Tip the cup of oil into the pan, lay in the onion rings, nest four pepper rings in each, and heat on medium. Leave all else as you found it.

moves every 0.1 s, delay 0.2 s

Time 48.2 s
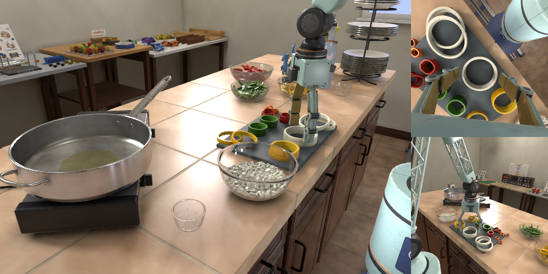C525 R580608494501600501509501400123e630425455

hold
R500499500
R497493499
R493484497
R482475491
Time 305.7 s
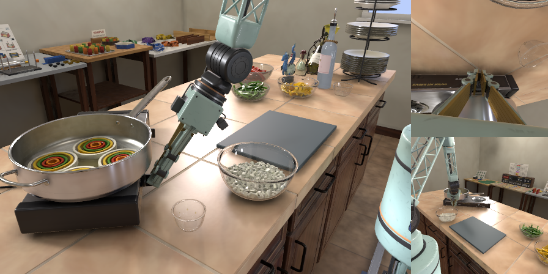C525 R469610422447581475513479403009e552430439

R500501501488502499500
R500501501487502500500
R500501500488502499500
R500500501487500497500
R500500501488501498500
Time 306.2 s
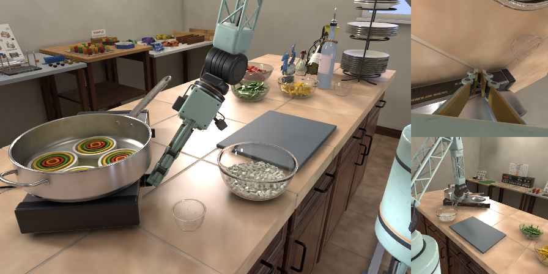C525 R469610422448575458512458410009e549434449

R500501501488502500500
R500501500488502499500
R500500501487500497500
R500500501487500498500
R500501501487503500500
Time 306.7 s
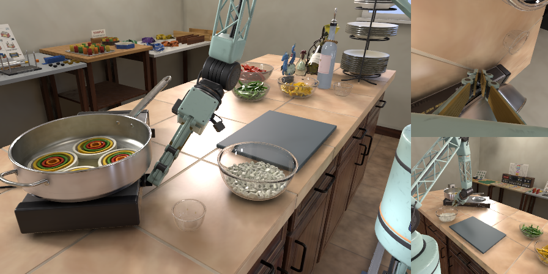C525 R469611423452565441510437423009e544442462

R500500501487501498500
R500500501488500497500
R500500501489501498500
R500500500489503499500
R500500500491501499500
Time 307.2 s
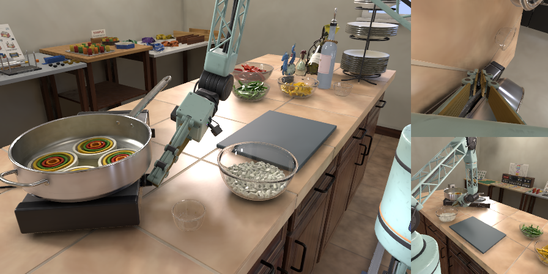C525 R469611423454550427508420441009e538454474

R500500500494499498500
hold
R500500500
hold
hold
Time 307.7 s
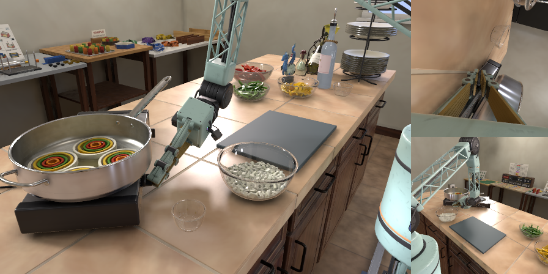C525 R469611423453542422506414450009e535461479

R500500500499500500510
R500500500500500500509
hold
R500500500500500500500
hold
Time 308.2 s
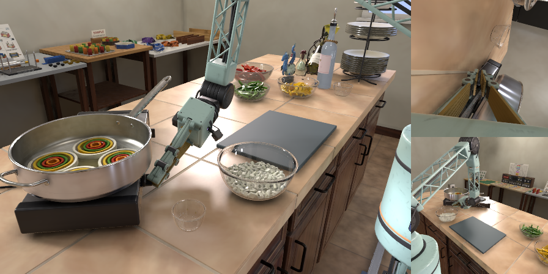C525 R469611423453542422506414450009e535461479

hold
hold
hold
R502498504
R506494510
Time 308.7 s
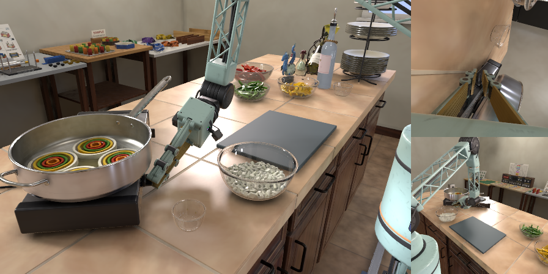C525 R469611423453542422506413450018e535461479

R509491514502500501500
R508491512506500501500
R505493507509500501500
R503496503511499500500
R501497500512499501500
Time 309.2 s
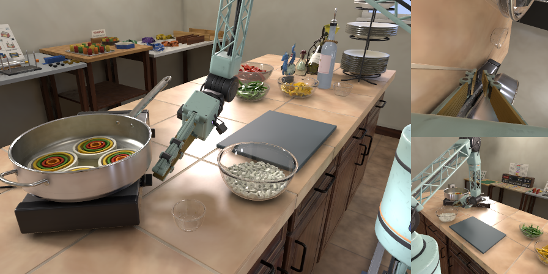C525 R472608428452545424507416446018e539457481

R500497498512500501500
R500497497513500501500
R501498497513500500500
R501498498512500500500
R500498497512501501500
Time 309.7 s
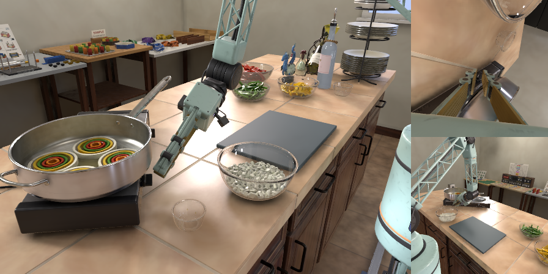C525 R473606428451559435509430429018e546443471

R500498497512501501500
R500497497512500501500
R500498498513500501500
R501498497513500501500
R501498496512501501500
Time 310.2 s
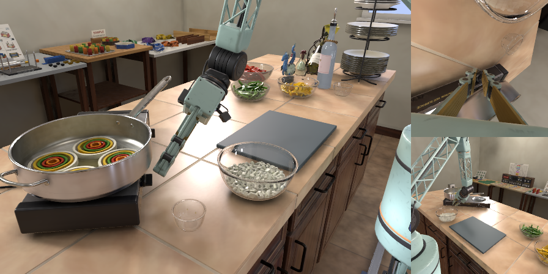C525 R473605427450568447511444418018e550436463

R500499497512501501500
R500499497512500501500
R501499496513500501500
R500498497513501501500
R500498496512501501500
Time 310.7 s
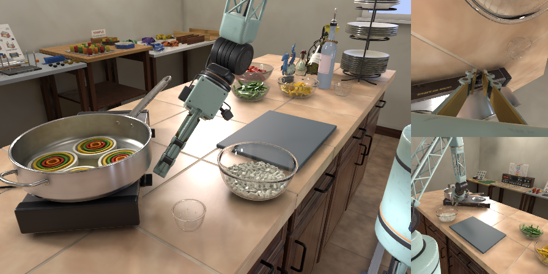C525 R473605425448576461512462408018e554429451

R500499497512501501500
R500500497512501501500
R500499496513500501500
R500499497513500501500
R500499497512501501500
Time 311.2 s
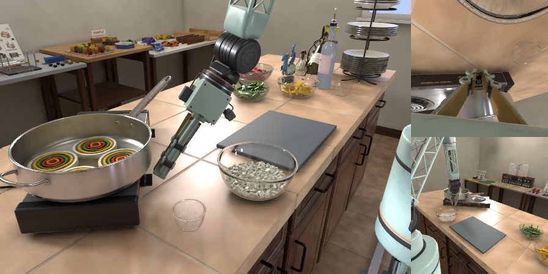C525 R473604424446581478512482402018e558424440

R500500496512501502500
R500500497512501502500
R500500497513501501500
R500500497513501501500
R500500496513500502500
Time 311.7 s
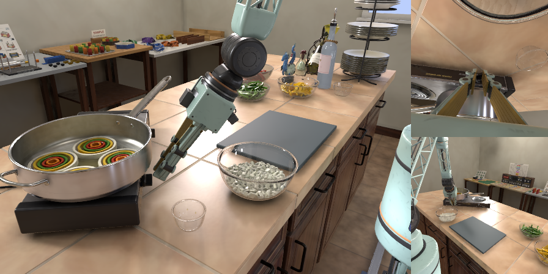C525 R473604422444583496512504401018e559422426

R500501497512501502500
R500500497512501502500
R499501497513501501500
R500501498513501501500
R500502498513501502500
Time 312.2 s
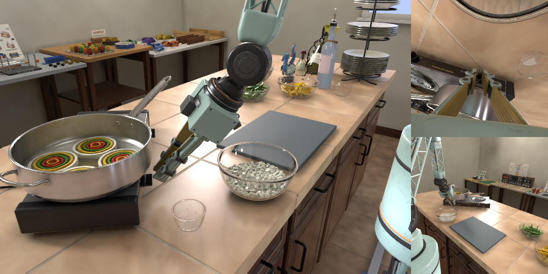C525 R474604420442581511512522403018e559423417

R500502498513501502500
R500502497512501502500
R500501497512501502500
R500501498510500502500
R499501499508500501500
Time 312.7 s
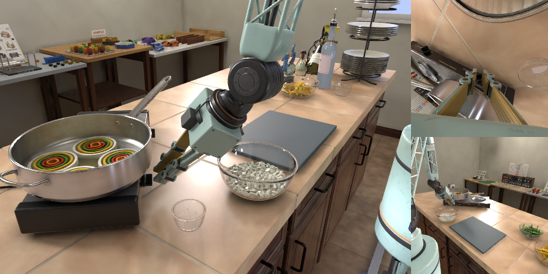C525 R474605419440575528511543410018e556428402

R500500500505501501500
hold
hold
hold
R496504501500500500523
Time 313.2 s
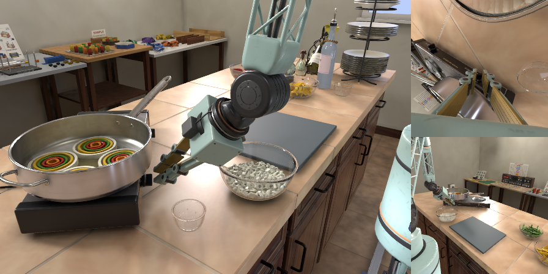C525 R474605418440572534510550414018e555430398

R493508503
R491510505
R492508504
R492507504
R493507503
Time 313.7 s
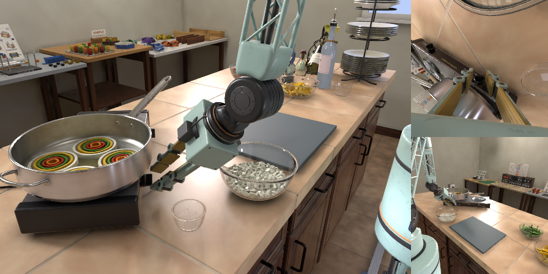C525 R471608419440572534510550414041e552433398

R496505502
hold
hold
R500500500500500500483
hold
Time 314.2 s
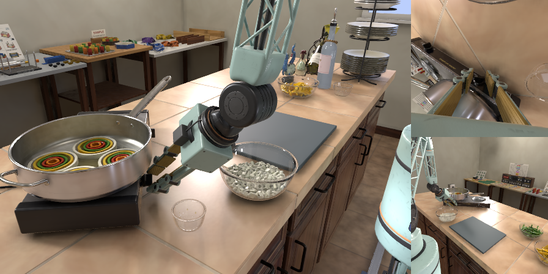C525 R469610420440572534510550414041e549435399

hold
hold
hold
R501499500499500500500
R502499500497500500500
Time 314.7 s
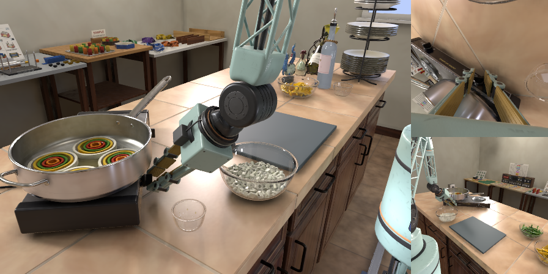C525 R469610420440572534510550414032e549435399

R502499500493500499500
R502498501491500499500
R501498501490500498500
R501498501490500499500
R501498501489501499500
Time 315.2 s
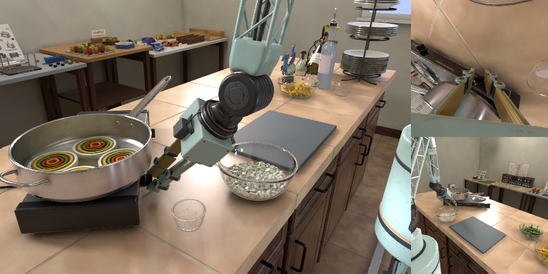C525 R469610421440577524512538408032e551432407

R501498501489501498500
R501498501490501498500
R501498500490501499500
R501499500490501500500
R500498501490501498500
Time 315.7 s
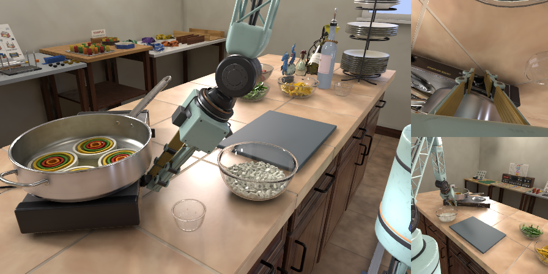C525 R469610421442581507513518402032e553429418

R500498501490501497500
R501499501489501499500
R501499501490501501500
R500499501491501499500
R500499501491501498500
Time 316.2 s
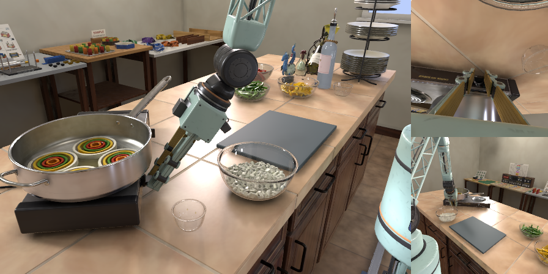C525 R469610422444582489513496401032e553428430

R500499501490501499500
R500499501490502500500
R500499501490501499500
R500499501490501499500
R500499501490501500500
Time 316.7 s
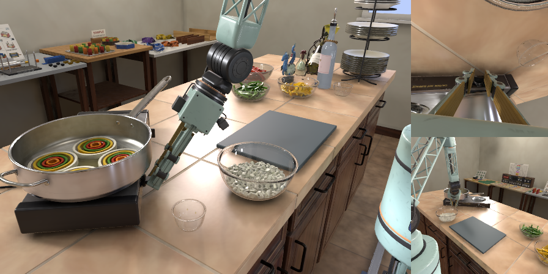C525 R469610422448581473513476404032e552430441

R500499501490501499500
R500499501490501499500
R500499501490501500500
R500499501490501500500
R500499500493501499500
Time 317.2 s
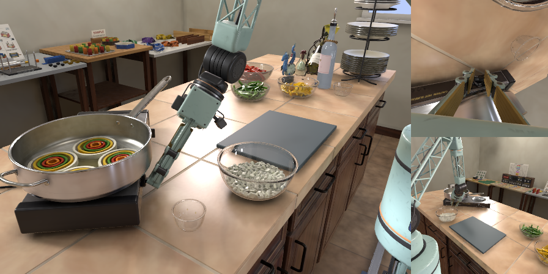C525 R469610423449575458512458410032e549434451

R500499500496501499500
R500499500499501500500
hold
hold
R500499500500500500510
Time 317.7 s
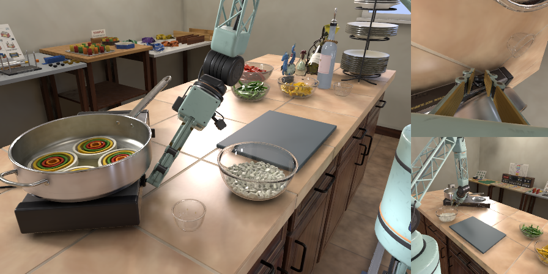C525 R469610423449572452510450414032e547437455

R500499500500500500508
hold
R499499501
R499499502
R502495504
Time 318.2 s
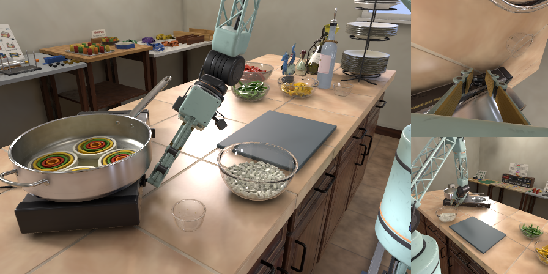C525 R470610422449572452511450414040e547437455

R506490507
R512483512
R516478515
R515479515
R511484511
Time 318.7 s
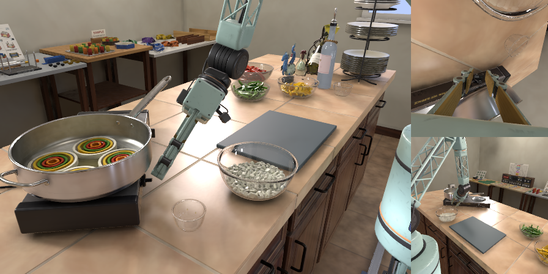C525 R474604427449572453510450414040e554431457

R505492506
R502497502
R500500500
hold
R500499501500500500540
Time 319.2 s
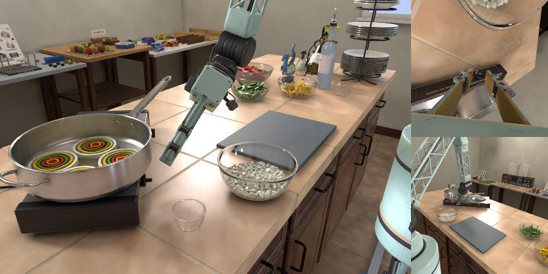C525 R477599430449572452510450414040e558427459

R502492502500500500540
R505482504500500500540
R509468508500500500540
R511458511500500500540
R513453512500499500540
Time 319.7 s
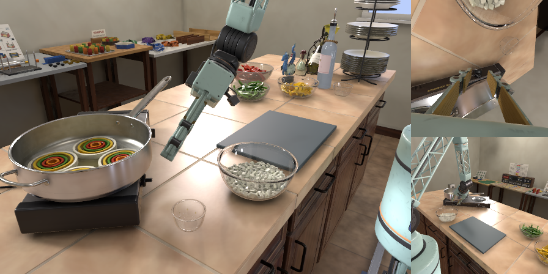C525 R478594431449572453510450414059e561425459

R513453512500499499540
R510463509500499499536
R506474506
R502488503
R500496502499500500500
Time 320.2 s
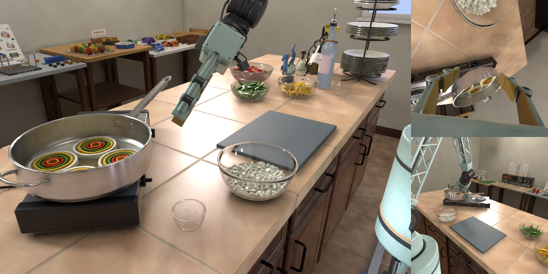C525 R484572437449572453511451413130e583409457

R500500500
hold
hold
hold
hold
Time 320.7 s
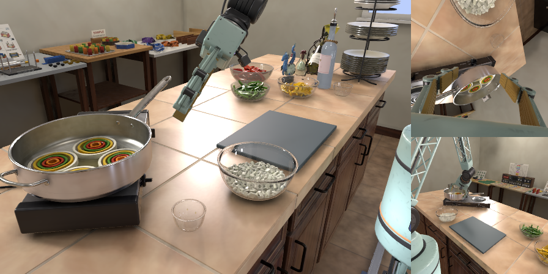C525 R484571437449572452511450414130e584408457

hold
hold
hold
hold
hold
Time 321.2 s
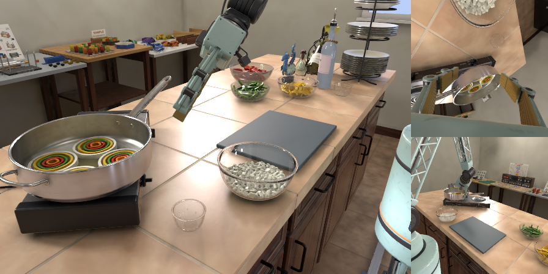C525 R484571437449572452511450414130e584408457

hold
hold
hold
hold
hold
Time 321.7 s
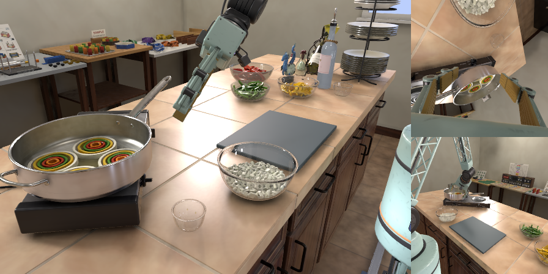C525 R484571437449572452511450414130e584408457

done
